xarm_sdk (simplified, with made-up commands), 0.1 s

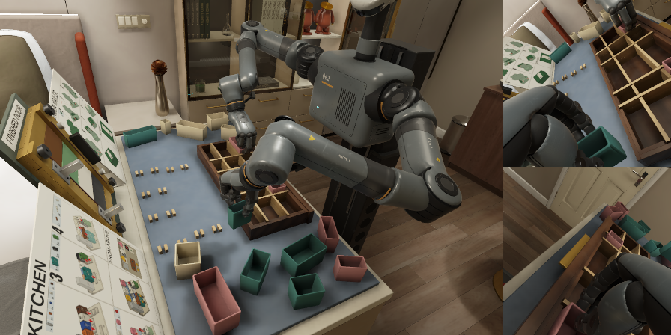R 388 -120 78, -1 -3 -100, -4 100 -3, 2, tips 16 37 124, 24 55 124, 6 54 125, -14 42 56. L 569 215 142, 0 0 -100, -18 98 0, 26, tips 16 -24 123, 25 -66 125, 6 -67 125, -13 -42 59. Base. Camera 826 705 632, -41 -72 -56, -89 45 7
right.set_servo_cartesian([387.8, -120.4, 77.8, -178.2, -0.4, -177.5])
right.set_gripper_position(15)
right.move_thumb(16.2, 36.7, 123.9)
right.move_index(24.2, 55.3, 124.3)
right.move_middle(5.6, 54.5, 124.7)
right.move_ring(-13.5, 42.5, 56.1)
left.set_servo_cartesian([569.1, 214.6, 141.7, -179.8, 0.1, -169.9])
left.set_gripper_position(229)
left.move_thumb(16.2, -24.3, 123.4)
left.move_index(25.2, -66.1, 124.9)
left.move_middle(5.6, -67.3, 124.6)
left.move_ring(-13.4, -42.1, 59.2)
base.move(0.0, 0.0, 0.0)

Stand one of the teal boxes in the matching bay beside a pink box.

right.set_servo_cartesian([388.8, -122.1, 101.7, -178.2, -0.4, -178.0])
right.set_gripper_position(7)
right.move_thumb(16.2, 38.7, 123.9)
right.move_index(24.2, 54.3, 124.3)
right.move_middle(5.6, 53.5, 124.7)
right.move_ring(-13.4, 42.5, 56.0)
left.set_servo_cartesian([527.1, 176.4, 142.6, -179.4, 0.3, -173.4])
left.set_gripper_position(96)
left.move_thumb(17.1, -29.5, 122.4)
left.move_index(25.3, -62.2, 123.9)
left.move_middle(5.6, -65.9, 124.2)
left.move_ring(-13.6, -42.0, 58.7)
